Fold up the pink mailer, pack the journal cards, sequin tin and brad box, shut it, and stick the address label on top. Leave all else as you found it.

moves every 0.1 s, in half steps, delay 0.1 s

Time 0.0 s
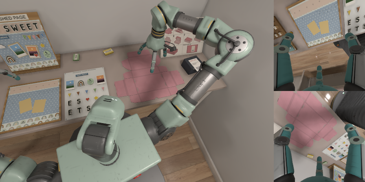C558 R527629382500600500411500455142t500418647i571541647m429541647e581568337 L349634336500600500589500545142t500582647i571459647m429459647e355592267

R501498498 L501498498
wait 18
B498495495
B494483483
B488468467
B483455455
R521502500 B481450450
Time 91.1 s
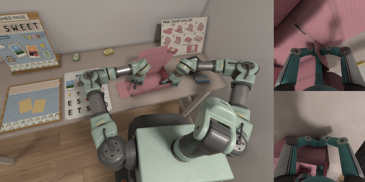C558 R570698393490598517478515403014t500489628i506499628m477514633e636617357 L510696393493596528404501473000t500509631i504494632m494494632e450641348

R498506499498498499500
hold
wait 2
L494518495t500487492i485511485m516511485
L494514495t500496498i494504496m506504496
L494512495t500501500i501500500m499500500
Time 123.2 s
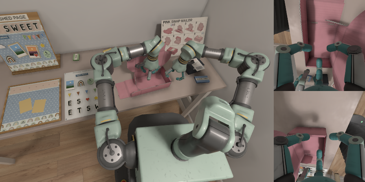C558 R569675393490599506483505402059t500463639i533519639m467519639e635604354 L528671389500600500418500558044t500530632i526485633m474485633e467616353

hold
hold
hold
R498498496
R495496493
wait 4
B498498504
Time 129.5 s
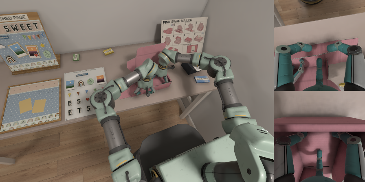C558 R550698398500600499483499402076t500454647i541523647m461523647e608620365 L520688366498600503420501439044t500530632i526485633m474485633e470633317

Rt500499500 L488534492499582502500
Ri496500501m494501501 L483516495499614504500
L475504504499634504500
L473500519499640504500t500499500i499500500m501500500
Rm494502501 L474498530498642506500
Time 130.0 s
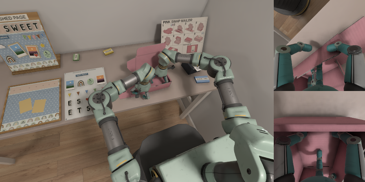C558 R550699398500600499483499401076t500454647i540523647m461522647e608620365 L517694366499600504400499498044t500530632i526485633m474485633e468634315

L494498534499620504500t500498500i498501499m502501499
Rm493502502 L522498533500578503500t500495498i494503497m506504497
Rt500499500 L552498529500534500500t500491496i489507494m511507494
Ri495500501 L568498525500498500500t500486493i483510489m517510489
L569498521500482500500t500487494i486508491m515508491
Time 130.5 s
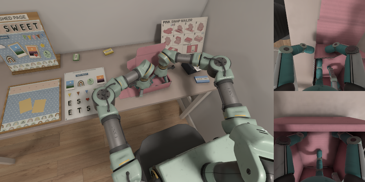C558 R550699398500600499483499401076t500454647i541523647m461523646e608620365 L518694372499600504417497556031t500525631i520488630m480489630e472629317

L559498517500478500500t500491496i487507492m509505495
Rm492503502 L548498515500480500500t500495500i490506496m503501502
L543498514501482498500t500496501i492504499m497498506
L538490512501490498500t500497499i496502499m497498503
L524476505500500500500t500499498i500499498m499499498e519496506
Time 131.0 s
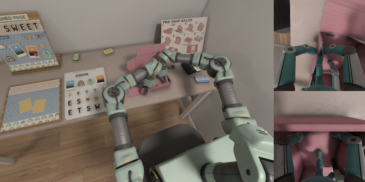C558 R550699398500600499483499401076t500453647i541523646m461522646e608620365 L529693375499600503411497545010t500517631i514493629m495497624e482629321

Ri494501502m491504502 L507454501500508500500t500497497i499500497m501501497e503480500
Ri494501501 L490432496500512500500t500498497i500500498m500500498e488462495
L452432498500498497500t500501499i502499499m499499499
Rm492503501 L403444505501472490500t500504500i503498500m496497501
L356466512500446484500t500510502i509495503m486492506
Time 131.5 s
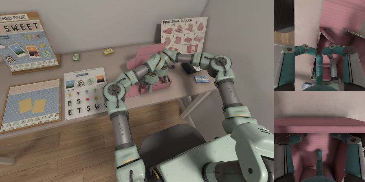C558 R550699398499600499483499401077t500453647i539524646m460523647e608620365 L528684375499600504412498547012t500517628i515491627m494496622e482625321

R498530496i496499502 L331478517500430479500t500510503i509495504m485491508
Rt500501500 L327498516499424477500t500508503i507496504m487492507
Ri496499502 L332526507496420478500t500505503i504497503m492495505
L351562494494420476500t500503501m495497503
L374594483493424478500i502499501
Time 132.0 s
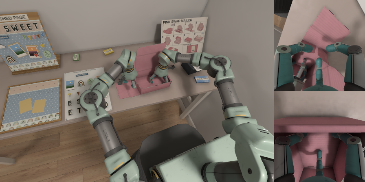C558 R550699398500600499483499402077t500453647i540524646m460523646e608620365 L497682378511599506401511502040t500529633i524486632m477486631e462626312

L408596481493438481500m498499501
L442572484495458488500
Ri496499501 L471540491
Rm492503502 L490516496498490499500
hold
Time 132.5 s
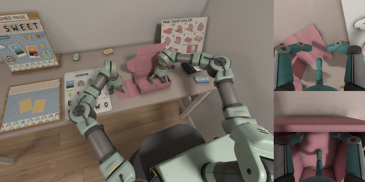C558 R550699398500600499483499402076t500454647i540523647m461523646e608620365 L482696375520598507408521468044t500530632i526485632m474485632e450639304

Rm491503502
L500500500
Rt500501500
L500502500
L502514501
L503528503500502500500
L506530505
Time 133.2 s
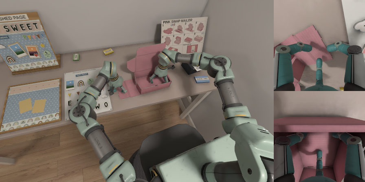C558 R550699398500600499483499402076t500454647i540523646m461523646e608620365 L482698375519598507408521466044t500530632i526485632m474485632e450640303

L509524505
Rm490503502 L516512506
L520504507
Rt500502501
Ri495499502 L512500505t500500501
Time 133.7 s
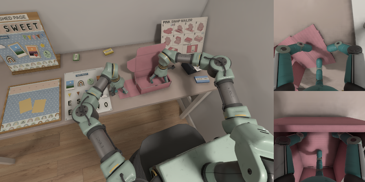C558 R550699398500600499483499402076t500454647i540523646m461523646e608620365 L484702376519598507408520467045t500531632i526485632m474485632e452642304

Rt500502500 L510500504
Lt500497500
L509498502
Rt500499500 L509492502t500495499
Rm489504501 L509486502
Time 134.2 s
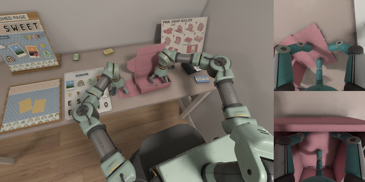C558 R550698398500600499483499402075t500455647i540523647m461523647e608620365 L484701376519598507408520467046t500533633i526485632m474485632e453642305

Ri495499501 L509478502t500494499
L512470505t500493498
L514464505t500492497
Rt500498500m488505502 L522458508t500491497
L529454509t500490496
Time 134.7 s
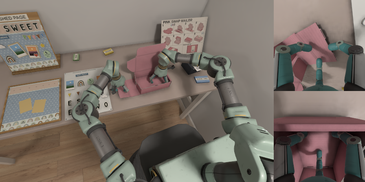C558 R550699398500600499483499402075t500455647i540523647m461522646e608620365 L485697376519598507408520467047t500534635i526485632m474485632e453640305

L536456513
L539462513t500489495
Ri494500501 L541472514t500489496
Rt500501500m487506501 L535484512
L513500503
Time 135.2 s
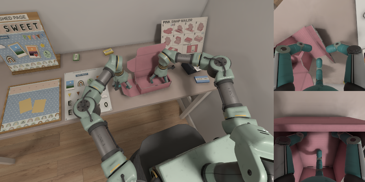C558 R550699398500600499483499402076t500454647i540523647m461522647e608620365 L490688378519598507408520467041t500526629i526485632m474485632e455634308

L488512495500500497500t500498502
L467520487502500494500t500501503
L456526483502500491500t500504504
L458532484504500490500t500505504
Ri496499501 L462534485502500489500t500504503
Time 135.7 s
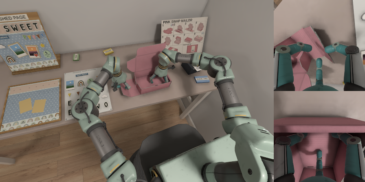C558 R550699398500600499483499402076t500454647i539523647m460523646e608620365 L487691377521597508408523467041t500525631i526485632m474485632e453636306

L471526491502500491500t500504501
Rt500499500 L481516494
hold
hold
hold
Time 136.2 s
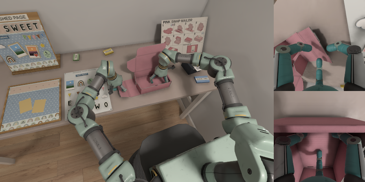C558 R550699398500600499483499402076t500454646i539523646m460523646e608620365 L482695375526596509409527468044t500530633i526485632m474485632e449640302

L503514503504500493500
L507526504505500486500
Ri497499501 L517528507505500486500
L526520510
L535508512500500500500
L539502513498500509500
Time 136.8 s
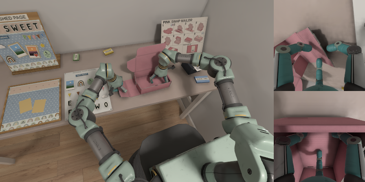C558 R550699398500600499483499402076t500454646i540523646m460523646e608620365 L484698376532594511411534468044t500530633i526485632m474485632e449644301

L545490515493500517500
L548476518492500525500
L551462518493500520500
L552450519
L561438522
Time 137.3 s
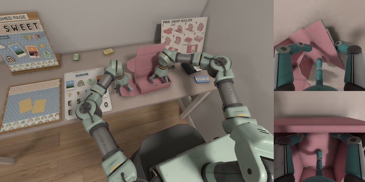C558 R550699398500600499483499402076t500454646i540523646m460523646e608620365 L493696379522597508408523467044t500530633i526485632m474485632e457640308

L571428525
Ri497499502 L584426531
Rm488506502 L594432535t500498499
L603448537t500497499
L599464533t500497499
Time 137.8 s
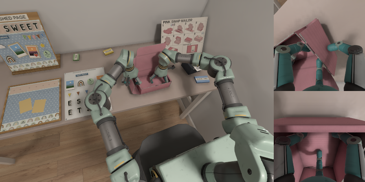C558 R550699398500600499483499402076t500454646i540523646m460523646e608620365 L506683384520598507408521467045t500532633i526485632m474485632e467631315

L545480515
Rt500500501 L483490493500500500500t500498500
Ri497498502 L435502477
L419510471
L423518472
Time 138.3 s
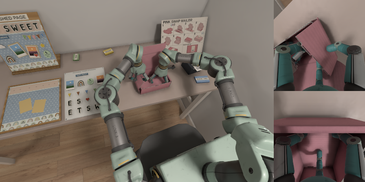C558 R550698399500600499483499402076t500454647i539524647m460524647e608620365 L513678386519598507408521467043t500529632i526485632m474485632e473627318

Ri498498501m488505501 L430514476t500500501e444518472
L442476478e457496476
Rt500500499 L451436481500502500500t500504501i503498502m497498502e467470479
L460422473506506502500t500506504i505497505m494497505e458456472
L463436460513512506500t500506503e441466459
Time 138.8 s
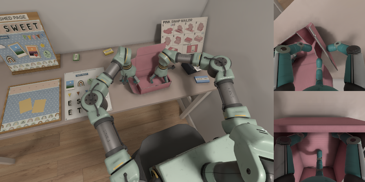C558 R550698398500600500482500402076t500454647i540523647m460523647e608620365 L500677382520598508408521467045t500530633i527485633m474485633e462628312

L458468436525522511500
L449490418535530515500
L444512403541538520500
L445526396543540524500
L456528414535534520500
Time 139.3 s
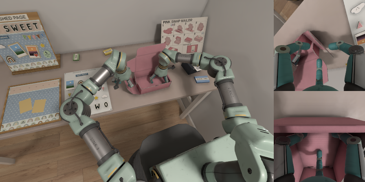C558 R550699398500600499482499402076t500454646i540523646m460523647e608620365 L491670370514597522403518484056t500535636i531482637m469482637e445625299

L472520441524522515500
Rm487506501 L487512470512512508500
hold
L500502497
hold
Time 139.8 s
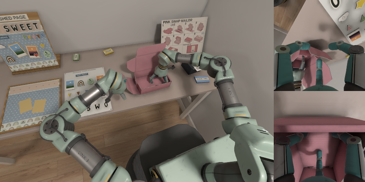C558 R550699398500600499482499402076t500454646i540523646m460523646e608620365 L484673359509593536400509502056t500536636i531482637m469482637e433629286

hold
L498542499504500495500
L498580499508500491500
Rt500500501 L501592498509500489500
L509566502511500491500
L529526509508502494500
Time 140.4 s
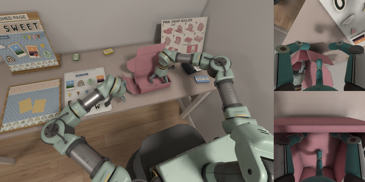C558 R550699398500600499482499402076t500454646i540523646m460523646e608620365 L484683358512591539401512503056t500536636i531482637m469482637e432637283

L551496518508502494500
L580472530509502492500
Ri498498502 L602462536509502489500
L613462541509502487500m501500500
Rt500499500m486506501 L616470543508502485500
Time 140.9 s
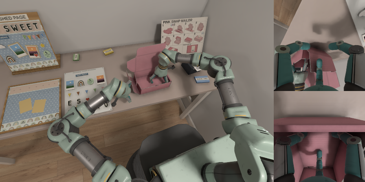C558 R550699398500600500482500402076t500454647i540523646m460523646e608620365 L495683362517588544402517505056t500536636i531482637m469482637e435641287

Rm488506501 L612490545508502485500
Ri498499501m491505501 L605508547506502487500t500501501m500499500
Rt500501500i497499501m495503501 L579522543
Rt500505499i493497499m505497500 L551528539
Rt500509498i488494498m513493499 L526532537
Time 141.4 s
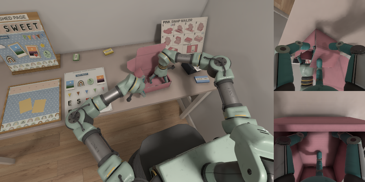C558 R549699398500600499482499402081t500454647i541523647m454526647e608620365 L516681371526584548404526507055t500536637i531482637m470483637e447645300

Rt500512498i484491497m517490498 L515536532499500502500m498498501
R503528497501500498500t500508499i485493499 L513538522493496520500
Rt500502500i494497500m512493499 L512538513487492542500m497498501
Rt500498501i502502502m508495501 L513536506483488559500
Rt500496501i505503502m503498501 L509536502483488565500t500497498i497502495m499500500
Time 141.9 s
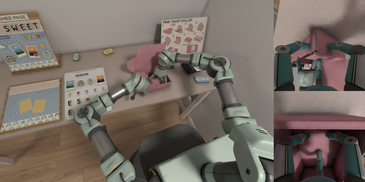C558 R548699398499600500483500402061t500462645i530517644m463522645e608620365 L520688376519586546402519505056t500536637i531482637m469481637e455646306

Rt500495501i506504502m501499501 L494528495485502548500t500494495i496502495m501501500
Rt500494501i507504502m500500501 L481520489486520528500t500495497i500500501m503502500
Rm499500502 L470516482487534512500t500498501i497502502m508504498e478488489
R508526497t500493502i508505503 L469514481486544504500i497502501e466496481
L473514482483554504500t500499501i496502499e466492481
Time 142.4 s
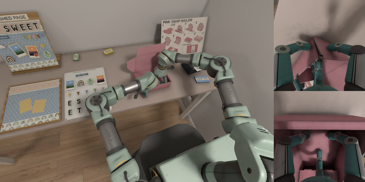C558 R548699398499600501483500402060t500462645i530517644m463521645e608620365 L518693375494592538401490509052t500531634i529483636m468482637e464636313

Rm498501502 L476514487480560504500
Ri509505503 L481510497482558508500t500499499i498501499m507504497
L490504502488542505500t500499498i497502496m507504494
Lt500497496i497502495m508504494
Li497502496m509504494
